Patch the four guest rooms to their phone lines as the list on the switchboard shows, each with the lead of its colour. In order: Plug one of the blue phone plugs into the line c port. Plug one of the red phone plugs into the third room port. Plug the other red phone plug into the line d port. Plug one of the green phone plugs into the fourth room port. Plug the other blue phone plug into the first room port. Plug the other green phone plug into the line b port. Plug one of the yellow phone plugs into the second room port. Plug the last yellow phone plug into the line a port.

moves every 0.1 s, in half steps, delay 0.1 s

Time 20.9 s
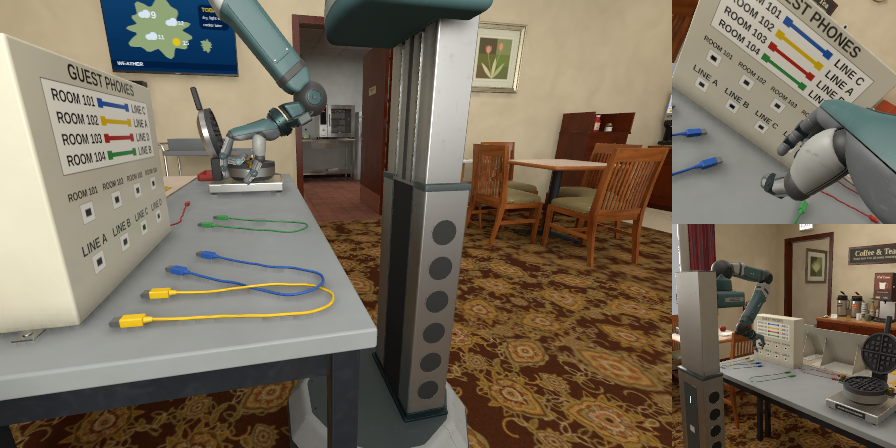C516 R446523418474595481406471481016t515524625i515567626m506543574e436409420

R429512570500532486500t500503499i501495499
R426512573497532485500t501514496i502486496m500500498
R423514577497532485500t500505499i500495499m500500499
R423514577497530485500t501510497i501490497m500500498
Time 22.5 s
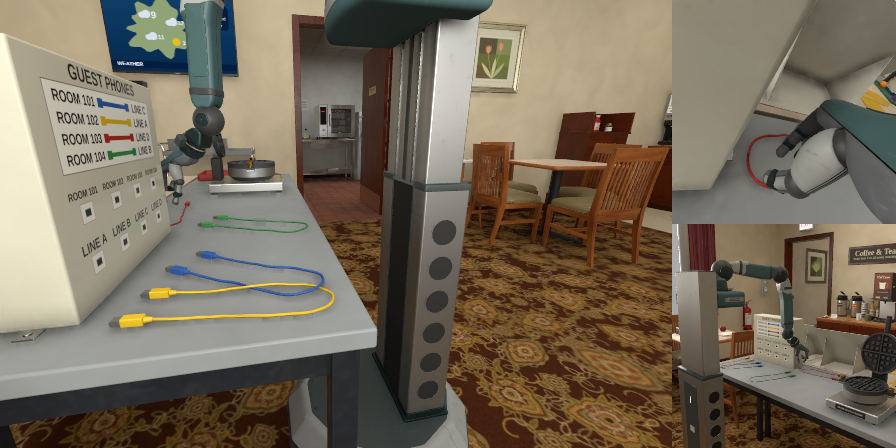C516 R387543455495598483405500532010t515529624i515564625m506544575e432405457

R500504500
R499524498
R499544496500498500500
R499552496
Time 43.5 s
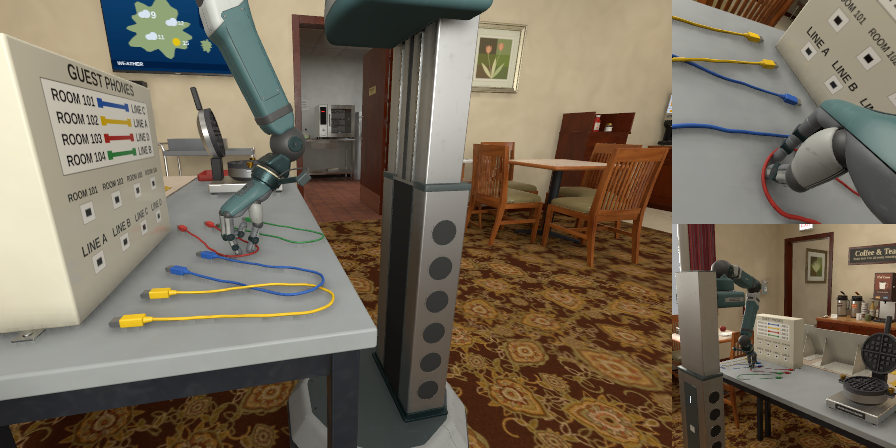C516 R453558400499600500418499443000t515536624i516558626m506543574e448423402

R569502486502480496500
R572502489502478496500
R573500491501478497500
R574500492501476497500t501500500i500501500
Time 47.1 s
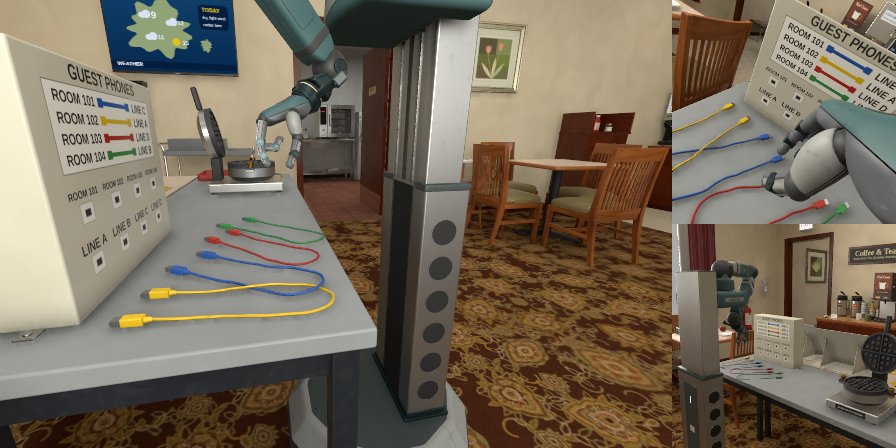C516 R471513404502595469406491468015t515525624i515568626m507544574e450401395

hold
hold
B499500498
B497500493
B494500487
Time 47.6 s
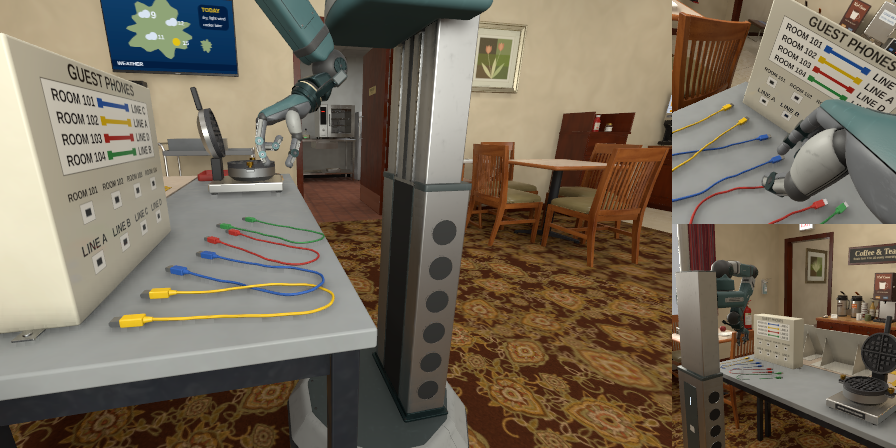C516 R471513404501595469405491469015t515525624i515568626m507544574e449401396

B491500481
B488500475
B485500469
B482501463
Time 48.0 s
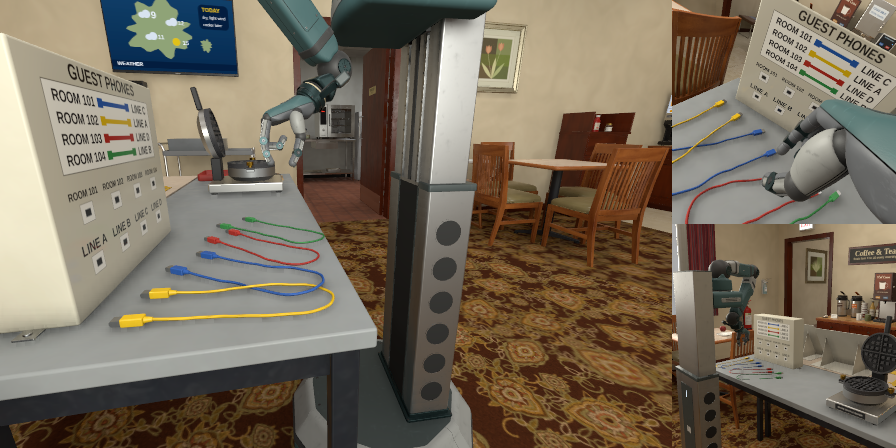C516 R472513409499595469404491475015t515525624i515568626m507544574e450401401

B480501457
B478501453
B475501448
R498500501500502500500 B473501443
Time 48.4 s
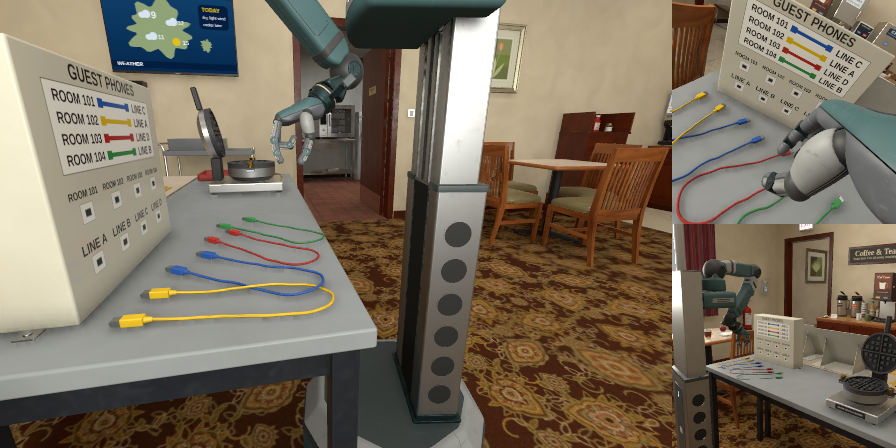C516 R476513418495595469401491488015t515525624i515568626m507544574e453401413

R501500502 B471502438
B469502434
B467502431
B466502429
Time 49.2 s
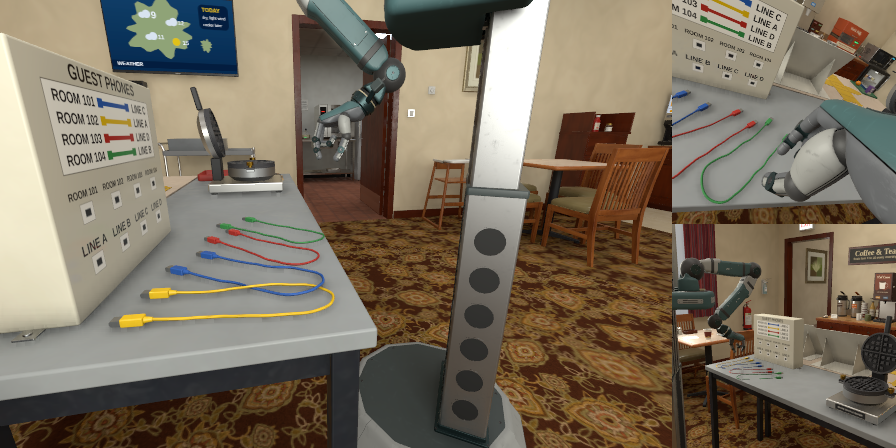C516 R496513444483595474405491530015t515525624i515568626m507544574e472401448

B460503417
B460503416
B460504415
B459504415
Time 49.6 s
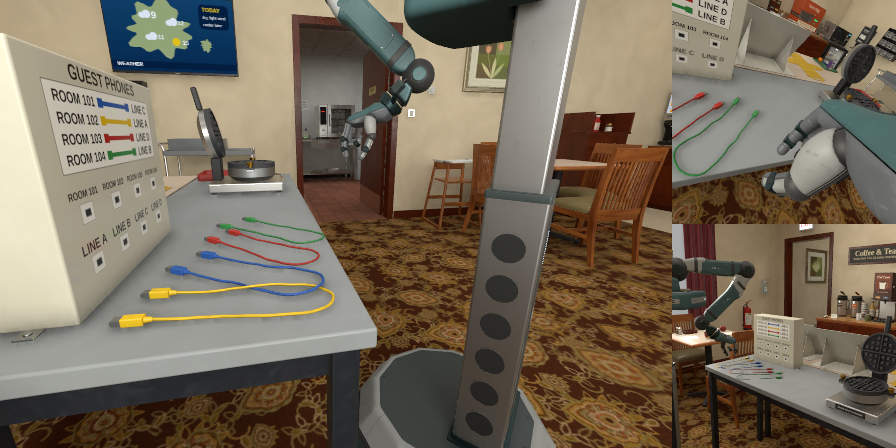C516 R513513455477595479416491554015t515525624i515568626m507544574e490401465

B460504418
B460503419
B461503420
B462504420
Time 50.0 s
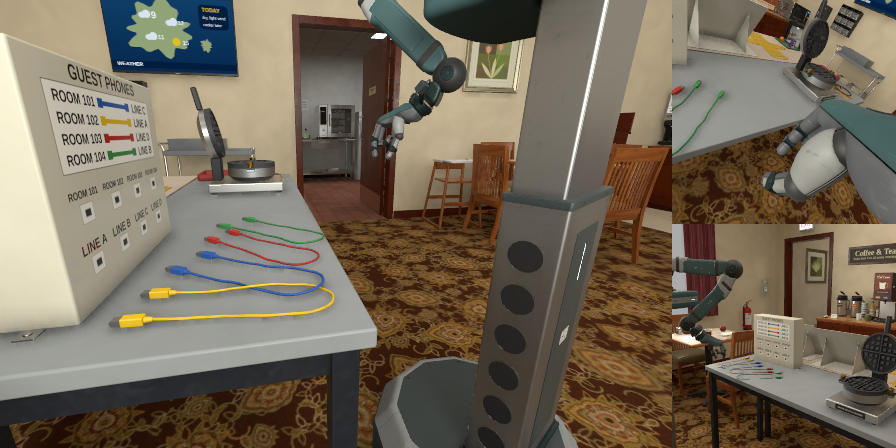C516 R532513461472595486432491573015t515525624i515568626m507544574e513401476

B463504421
B464503427
B465503430
B467503431
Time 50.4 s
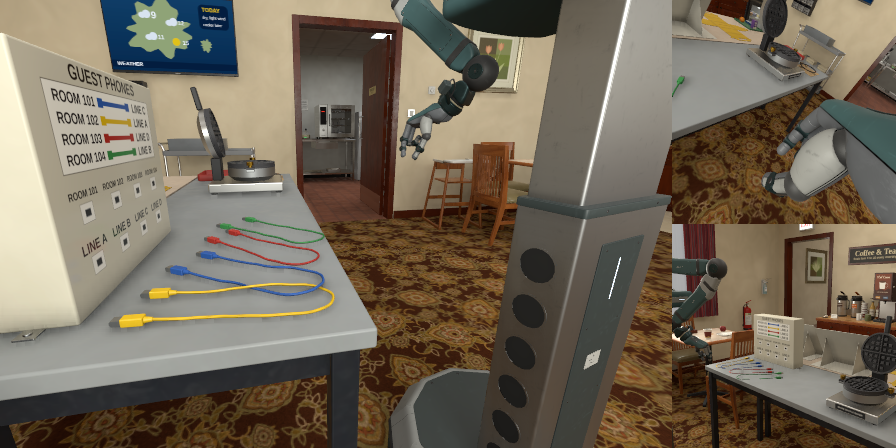C516 R550513463470595493451491587015t515525624i515568626m507544574e536401482

B469503435
B471503440
B473502445
B475502451
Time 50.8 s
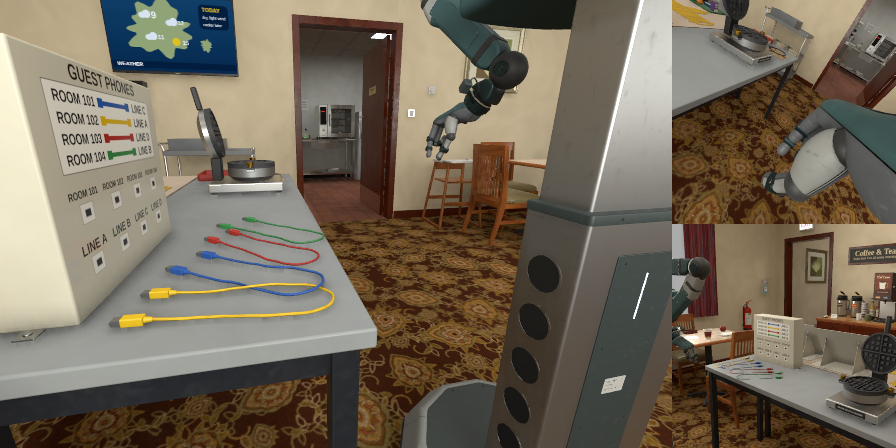C516 R566513460469595499470491595015t515525624i515568626m507544574e556401482

B477502455
R500500500 B480502460
B483502466
B486501471
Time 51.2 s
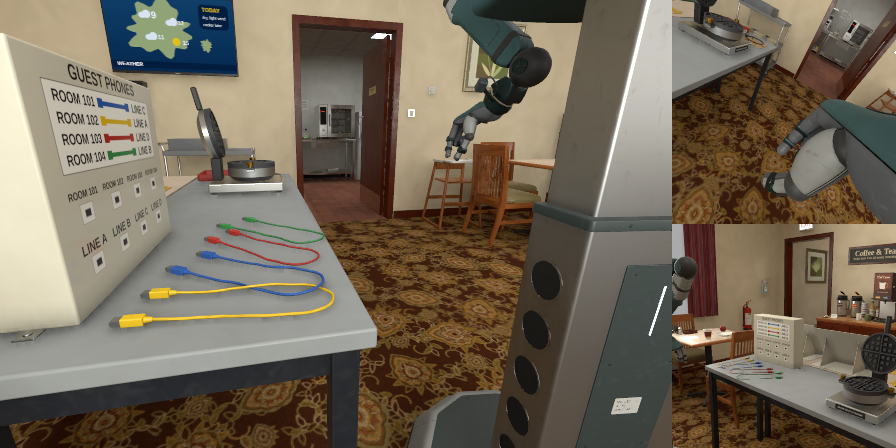C516 R576513456469595503484491598015t515525624i515568626m507544574e570401479

B488501476
B490501480
B493501486
R497500499 B497501492
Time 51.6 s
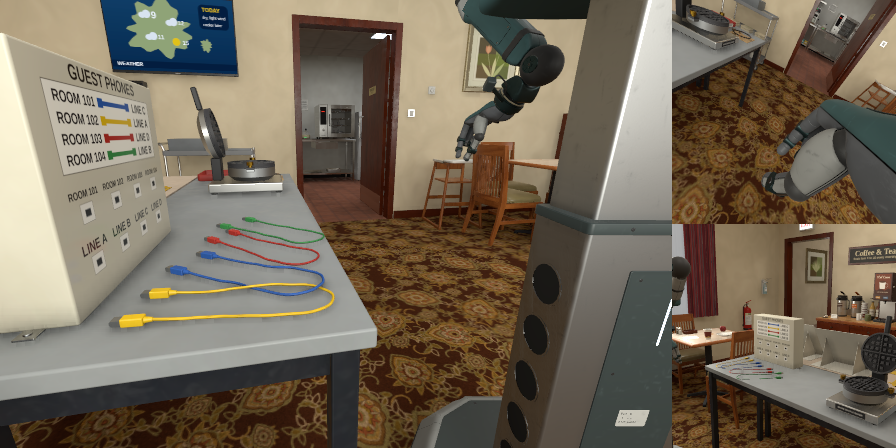C516 R581513454469595506490491599015t515525624i515568626m507544574e577401477

B498501495
R498500501500500500500 B495501493
B487501489
B479501487
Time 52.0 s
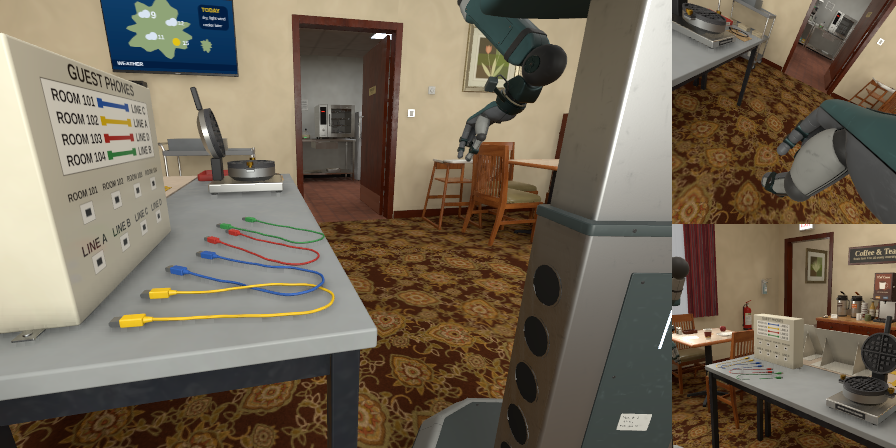C516 R582513453469595506492491599015t515525624i515568626m507544574e579401475

B471501486
B464501485
B457501480
R502500499 B452501476
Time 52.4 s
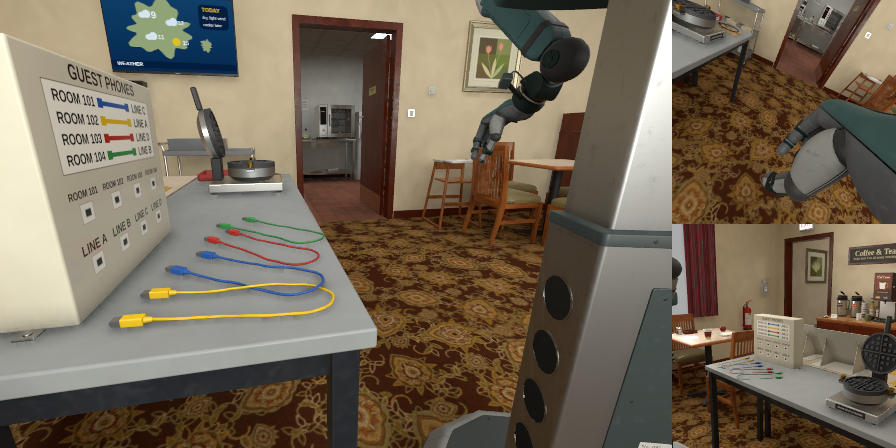C516 R586513441470595508500491600015t515525624i515568626m507544574e585401466

B446501472
B441501468
B437501464
B434502460
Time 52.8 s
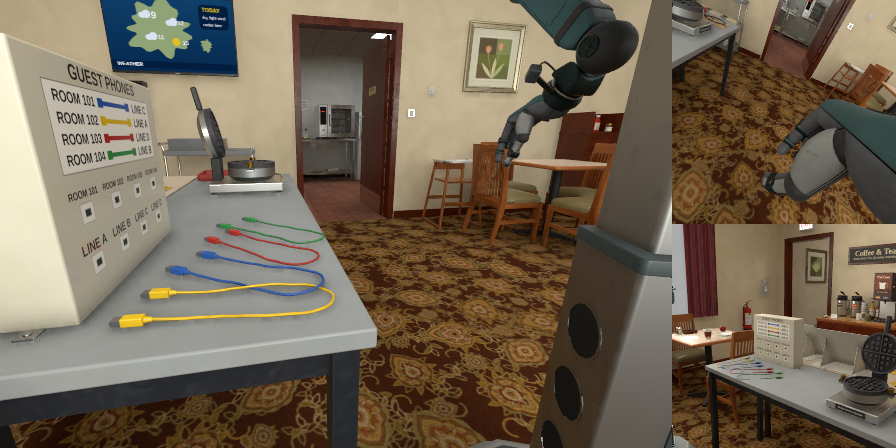C516 R591513420471595511510491599015t515525624i515568626m507544574e591401445

B432502457
B430502456
B429502455
B429502454
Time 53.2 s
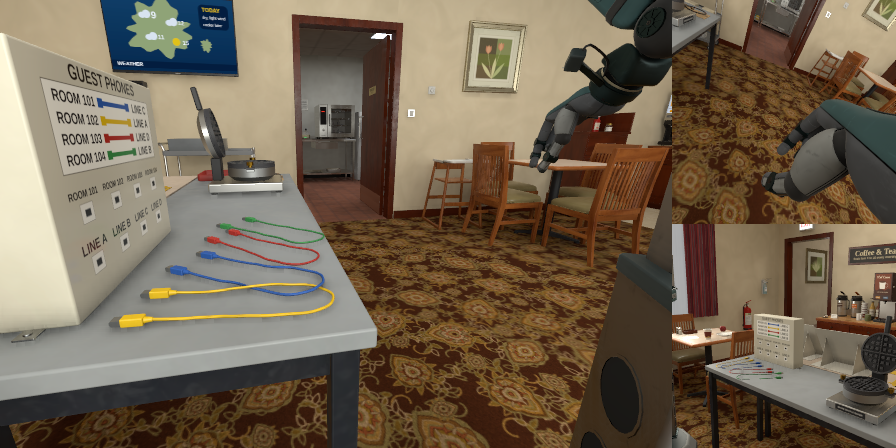C516 R593513392473595515524491597015t515525624i515568626m507544574e597401418

B430502454
B433502455
R501500502 B435502456
B439502459
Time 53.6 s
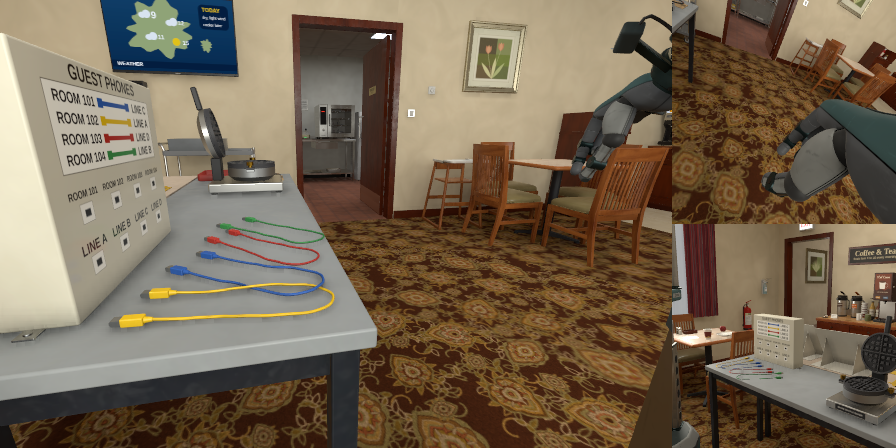C516 R592513365475595519537491592015t515525624i515568626m507544574e599401390

B443501461
B447501464
B453501467
B460501471
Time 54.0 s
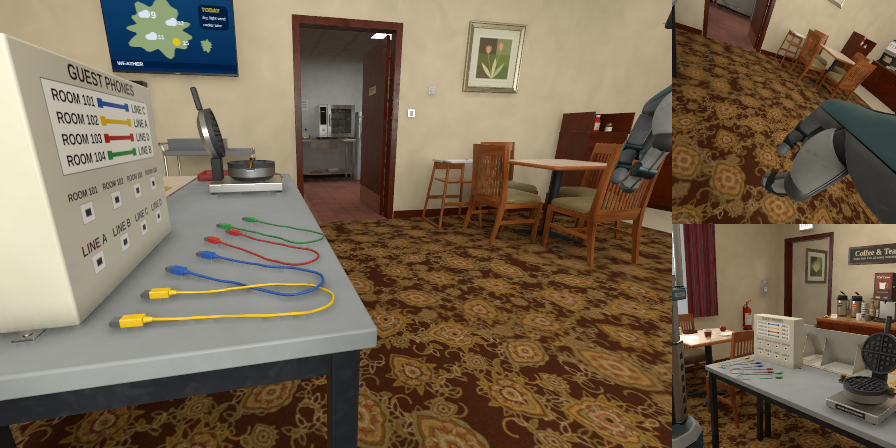C516 R588513343478595522547491588015t515525624i515568626m507544574e598401366

B467501477
B474500482
R498500501 B481500488
B489500491
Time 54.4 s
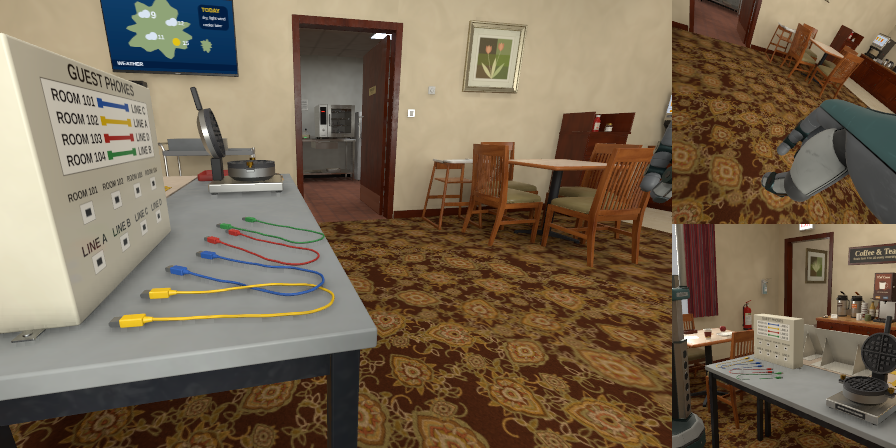C516 R584513331479595523553491584015t515525624i515568626m507544574e596401352

B496500496
B500500502
B502500509
R500500500 B502500517
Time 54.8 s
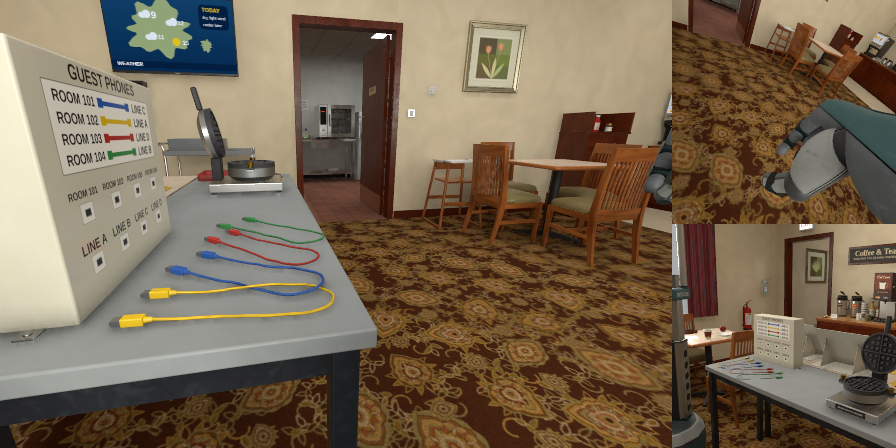C516 R583513330479595523553491584015t515525624i515568626m507544574e595401350

B502500524
B503500530
B504500537
B504500543
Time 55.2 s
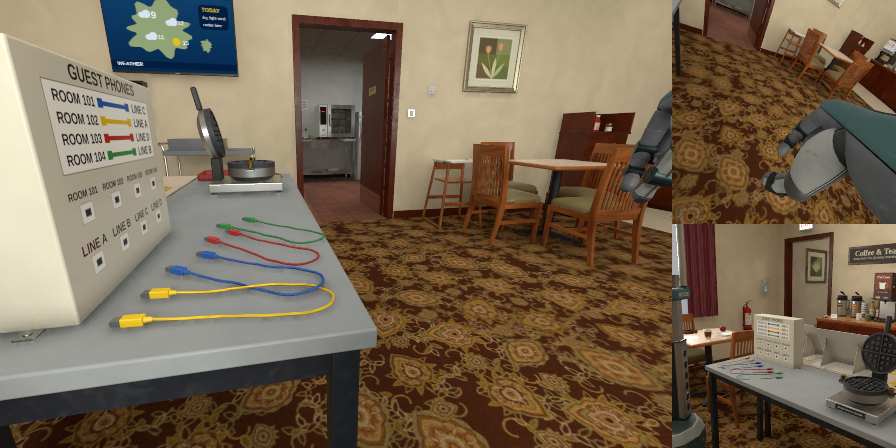C516 R578513332477595521546491588015t515525624i515568626m507544574e589401352

B504500548
B505500553
B506500559
R498500501500498500500 B506500564
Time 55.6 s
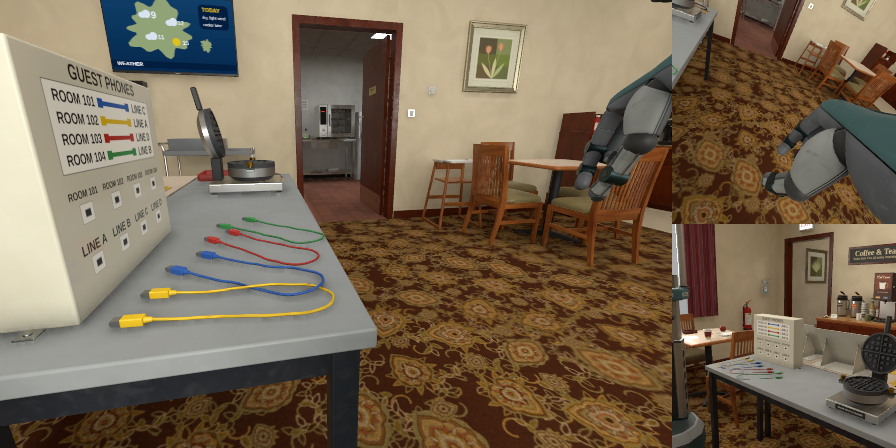C516 R567513334474595518532491594015t515525624i515568626m507544574e576401356

B507500568
B507500572
B507501575
B507501578
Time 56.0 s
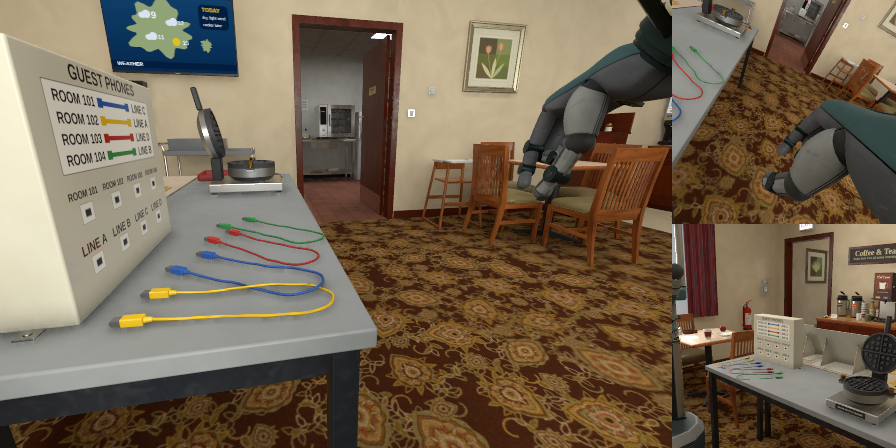C516 R552513335471595512511491599015t515525624i515568626m507544574e557401358

B508501580
B508501582
B508501583
B508501584
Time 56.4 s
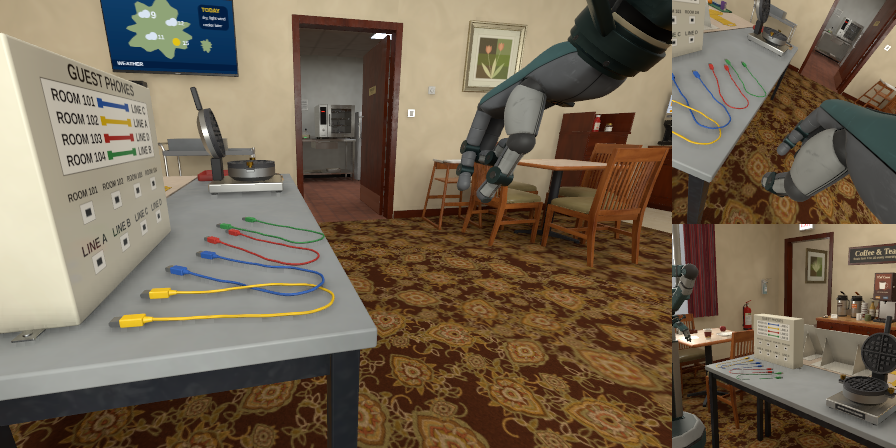C516 R534513332469595504486491599015t515525624i515568626m507544574e534401355

B508501584
B508501584
B508501584
B508501582
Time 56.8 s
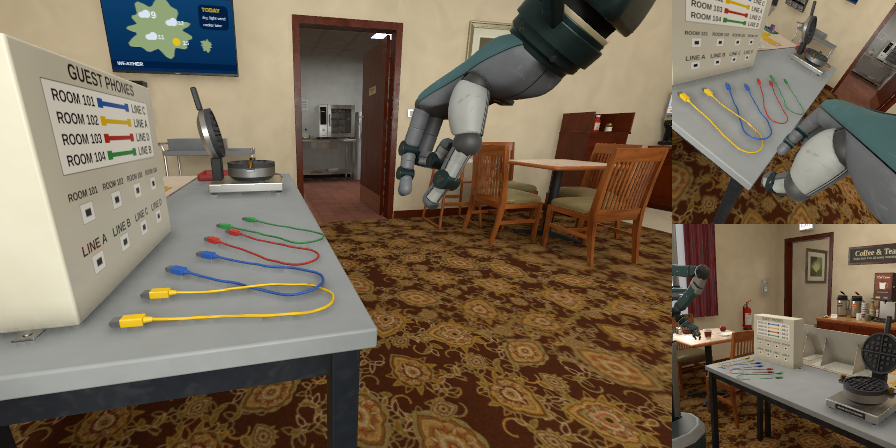C516 R518513324469595496462491592015t515525624i515568626m507544574e511401346

B508501580
B508501578
B507501575
B507501571
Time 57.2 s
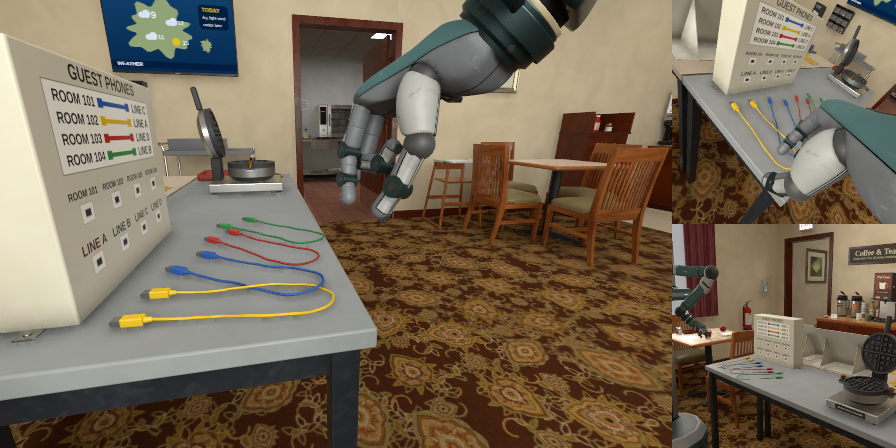C516 R504513313471595489441491580015t515525624i515568626m507544574e492401333

B506501568
B506501564
B505501559
B505501554
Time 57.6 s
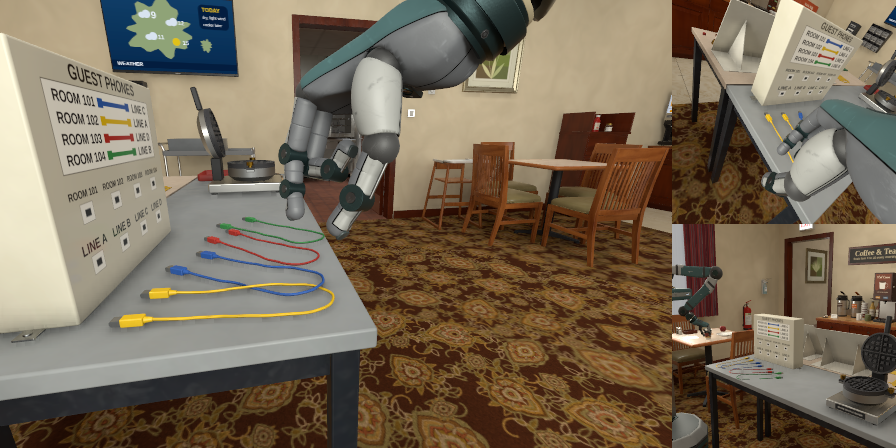C516 R495513301474595483426491566015t515525624i515568626m507544574e479401318

B505501549
B504501543
R501500502 B503500537
B503500531
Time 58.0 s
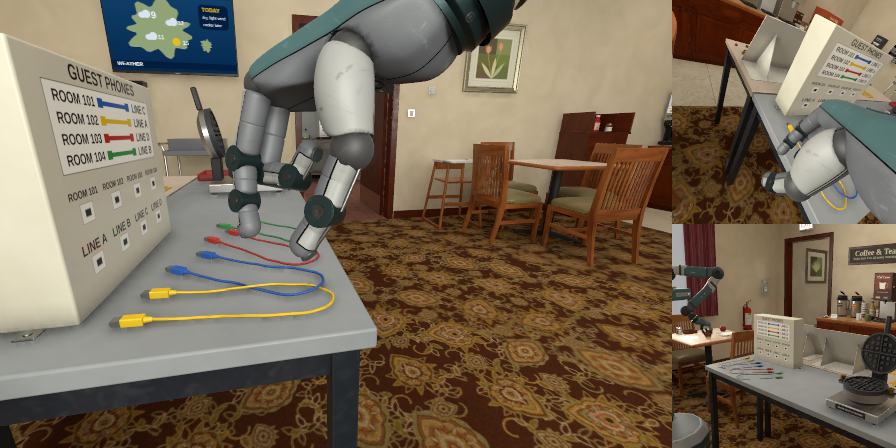C516 R491513293476595480418491556015t515525624i515568626m507544574e472401305

R503500501500500500500 B502500525
B501500518
B501500512
hold
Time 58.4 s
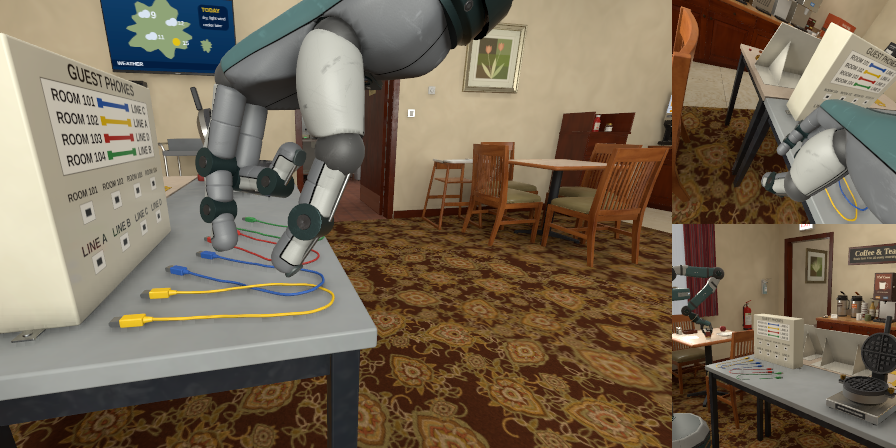C516 R489513288478595478414491549015t515525624i515568626m507544574e469401299

R498500501
hold
hold
hold
R485504517495512503500
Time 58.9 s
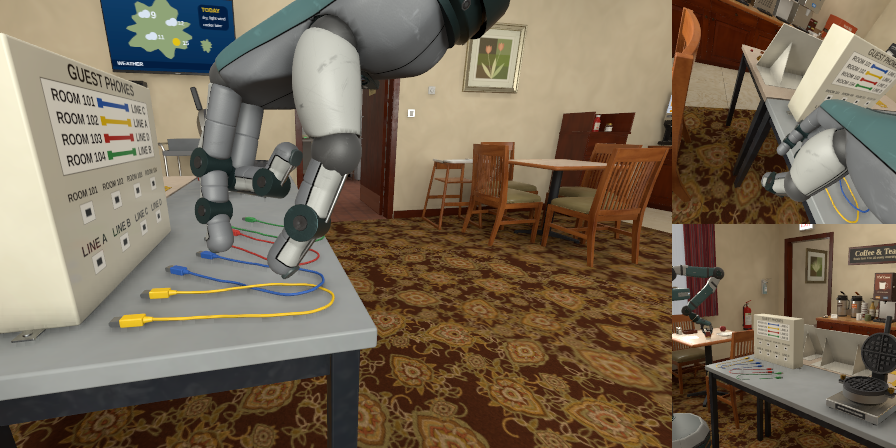C516 R489513288478595478413491549015t515525624i515568626m507544574e469401298

R466508536492522505500
R456510550490528507500
R455508558489530509500
R456506565489530509500
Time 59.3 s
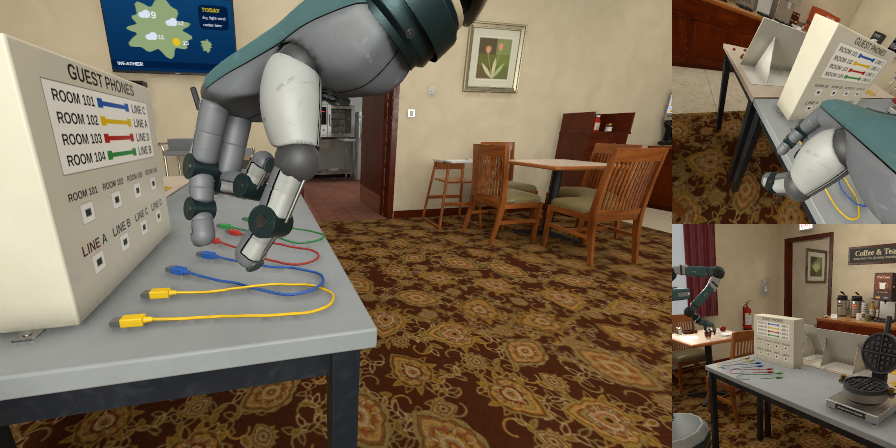C516 R482515294472593477421491561015t515525624i515568626m507544574e470399305

R458504568491530508500
R460502574492530510500
R462502577490530511500
R467500581490532511500
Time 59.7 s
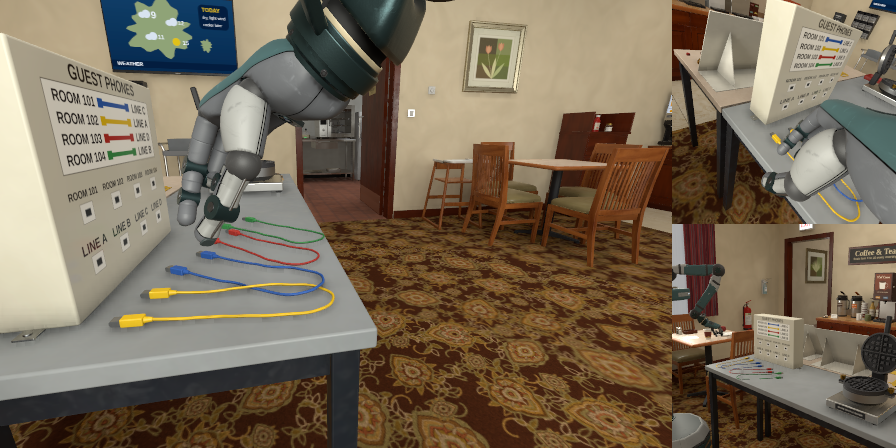C516 R472516308460589478438491578015t515525624i515568626m507544574e474396316

R470496586490530511500
R473494590493530512500
R478494594493530512500
R483492595493530512500
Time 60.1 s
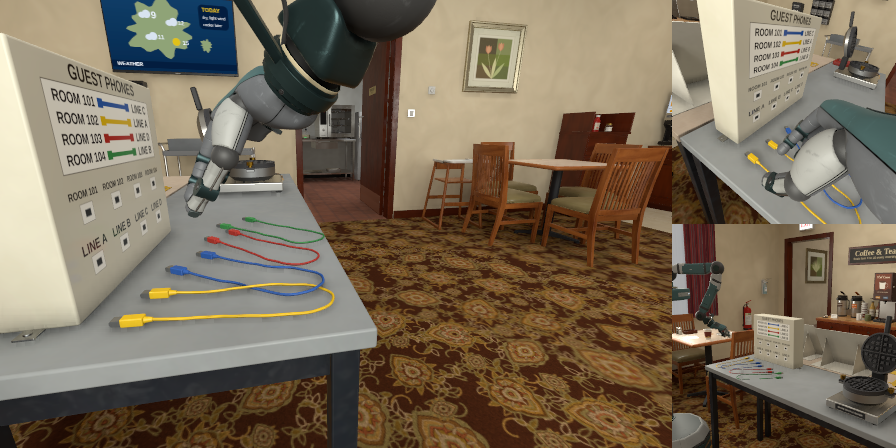C516 R465515326448583482458493590015t515525624i515568626m507544574e480392327

R487488597493530512500
R492486594493528512500
R497488586495524510500
R502490568497520509500
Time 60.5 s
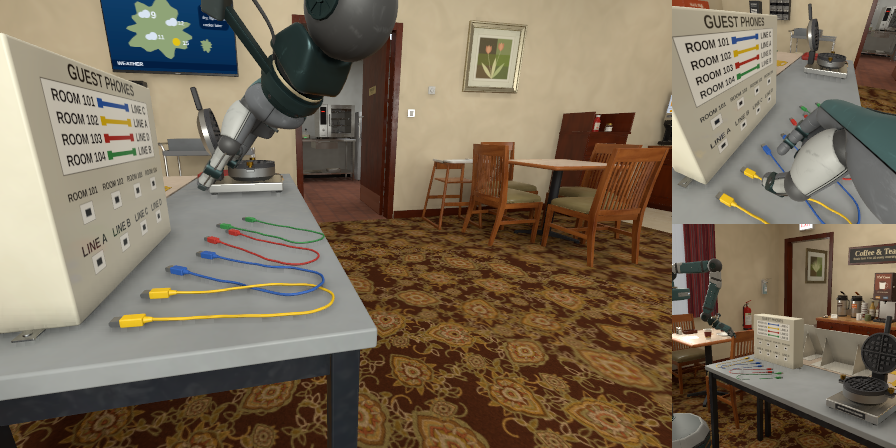C516 R461513347437577490479496598015t515525624i515568626m507544574e487389337

R504492550497514507500
R503496527
R501498509500502500500
hold
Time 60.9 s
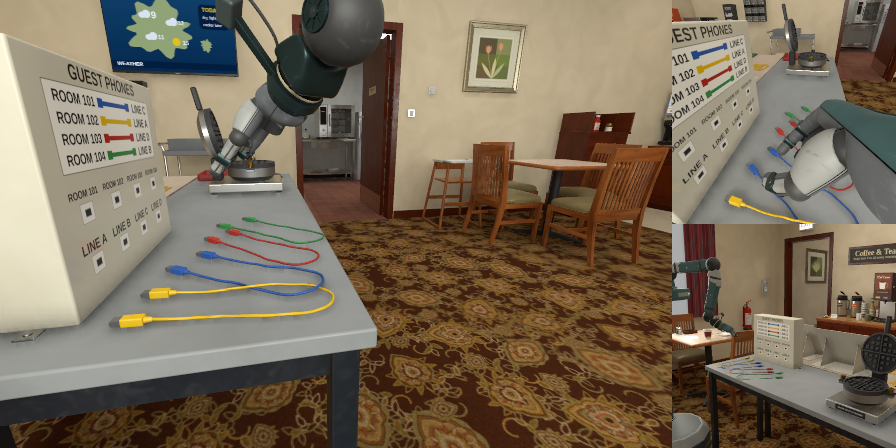C516 R461511358433574495490497599015t515525624i515568626m507544574e491388341

hold
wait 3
R500498500e502500499
hold
Re503500498
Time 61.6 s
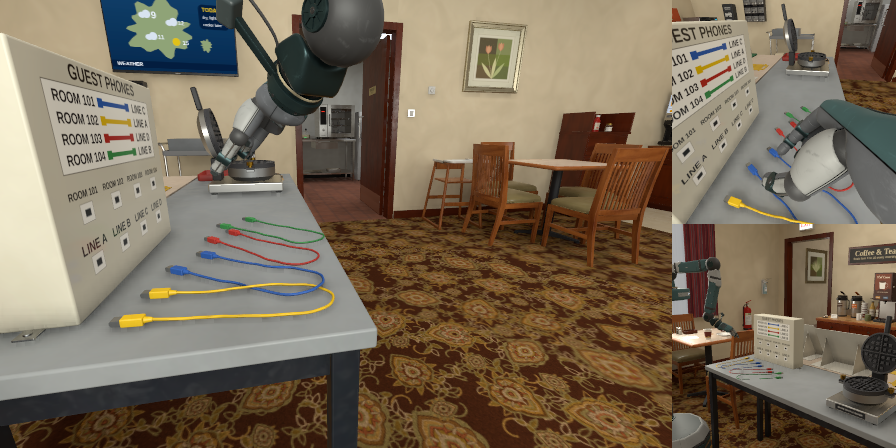C516 R461511358433574495490497599015t515525624i515568626m507544574e492387341

Re503500498
Re503500498
Re505498497
Re504500495
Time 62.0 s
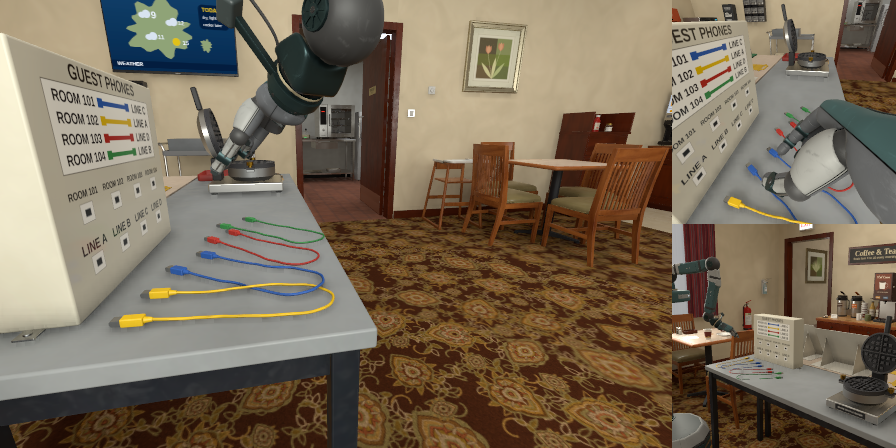C516 R461510358433574496490497599015t515525624i515568626m507544574e492387341

Re506498494
R500498500e506498494
Re507498493
Re509498492
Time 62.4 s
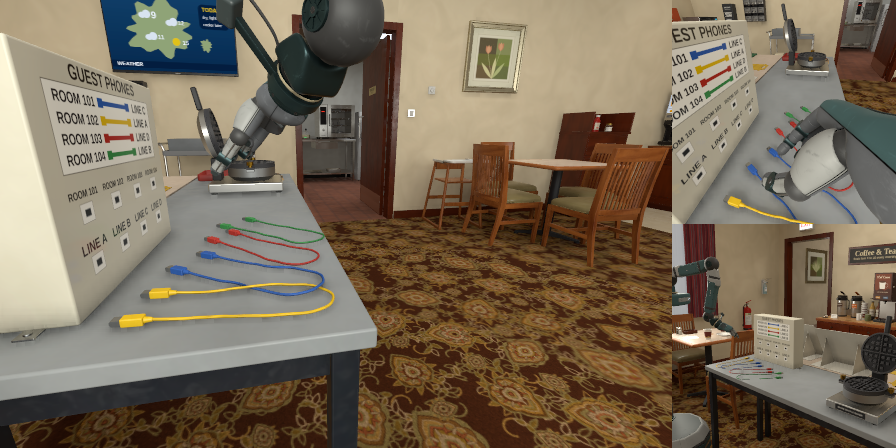C516 R461511358433574495490497599015t515525624i515568626m507544574e493387340

Re511500491
Re511498488
Re513498487
Re515498486
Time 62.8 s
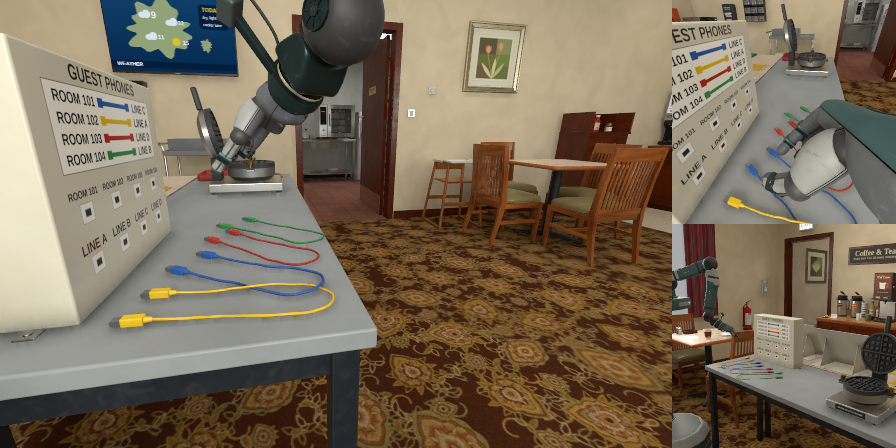C516 R461510358433574496490497599015t515525624i515568626m507544574e495387338

Re515498486
Re515500486
Re516500485
Re518500483
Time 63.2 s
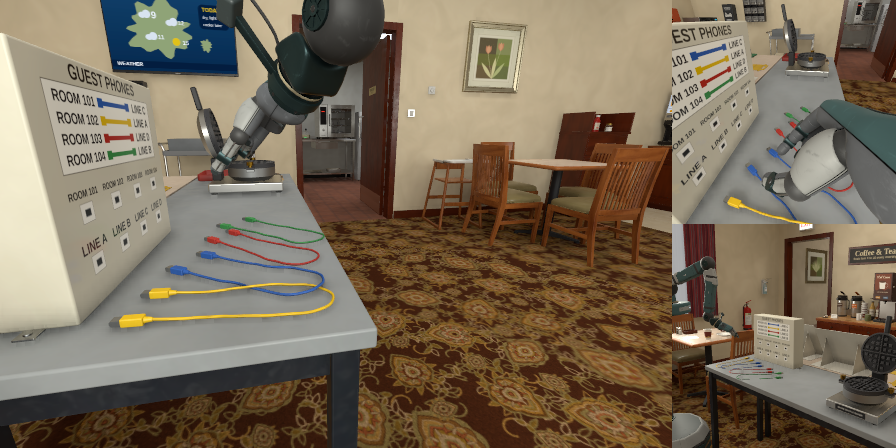C516 R461510358433574496490497599015t515525624i515568626m507544574e499386335

Re520500482
Re520500480
Re522502479
Re523502477
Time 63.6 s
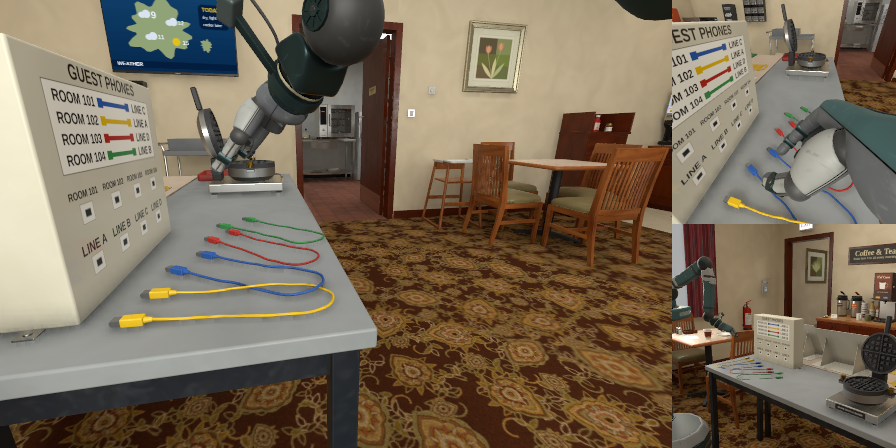C516 R461510358433574496490497599015t515525624i515568626m507544574e503386331

Re523502477
Re523504477
Re525504476
Re527506475
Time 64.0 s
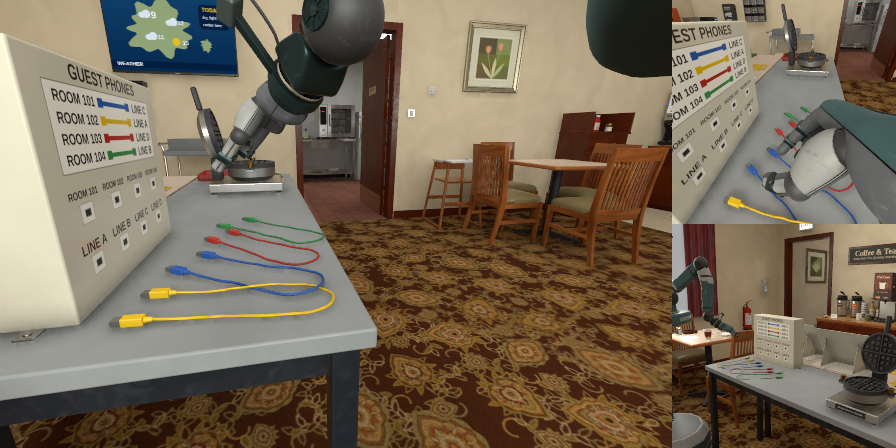C516 R461510358433574496490497599015t515525624i515568626m507544574e508387326

Re527506475
Re527508475
Re528508474
Re529510471
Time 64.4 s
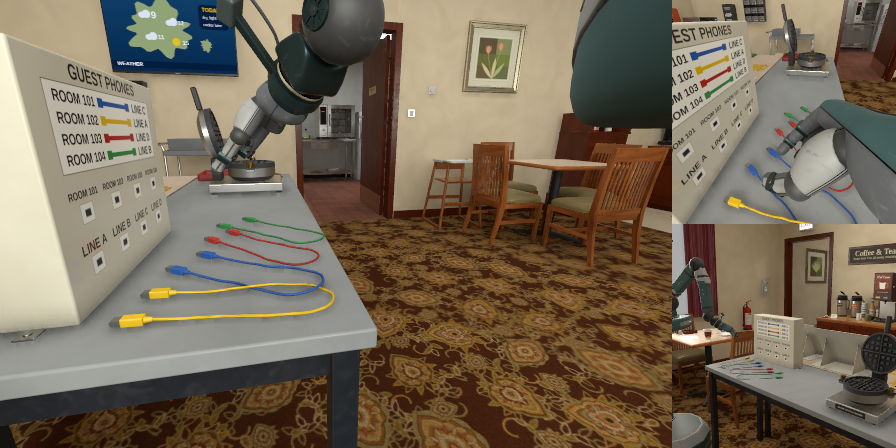C516 R461510358433574496490497599015t515525624i515568626m507544574e514388320

Re529512471
Re529514471
Re529514471
Re529516471
